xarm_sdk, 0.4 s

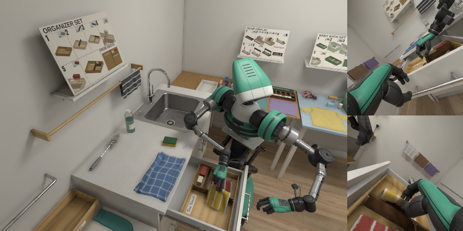R 466 190 94, 43 21 -88, 76 43 48, 0, tips 17 43 121, 23 59 124, 6 58 124, -10 43 56, -22 42 51. L 399 424 132, 34 -36 -87, -61 62 -50, 25, tips 15 -27 124, 24 -67 125, 6 -67 125, -10 -40 66, -21 -39 60. Base. Camera 1133 580 1164, -50 -63 -59, -79 62 1
right.set_servo_cartesian([466.3, 190.0, 94.1, 151.2, 1.2, 118.7])
right.set_gripper_position(2)
right.move_thumb(17.0, 43.4, 121.4)
right.move_index(23.1, 59.4, 124.3)
right.move_middle(5.5, 57.8, 123.6)
right.move_ring(-10.0, 42.7, 56.0)
right.move_little(-22.0, 42.0, 50.7)
left.set_servo_cartesian([399.5, 424.3, 131.8, -150.1, -0.4, -135.7])
left.set_gripper_position(225)
left.move_thumb(15.2, -26.6, 123.9)
left.move_index(24.0, -66.6, 125.3)
left.move_middle(6.0, -67.3, 125.2)
left.move_ring(-9.7, -40.1, 66.0)
left.move_little(-21.2, -38.9, 59.6)
base.move(0.0, 0.0, 0.0)

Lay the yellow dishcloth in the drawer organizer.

right.set_servo_cartesian([441.1, 174.6, 80.8, 153.7, 1.2, 118.7])
right.set_gripper_position(0)
right.move_thumb(16.3, 50.5, 118.3)
right.move_index(22.7, 54.7, 123.0)
right.move_middle(6.0, 54.0, 121.7)
right.move_ring(-10.1, 42.9, 55.9)
right.move_little(-21.4, 41.3, 51.1)
left.set_servo_cartesian([399.5, 424.2, 131.9, -150.1, -0.4, -135.7])
left.move_thumb(15.3, -26.4, 124.0)
left.move_index(24.0, -67.0, 125.0)
left.move_middle(6.0, -67.2, 125.3)
left.move_ring(-9.7, -40.2, 66.4)
left.move_little(-20.7, -39.0, 59.1)
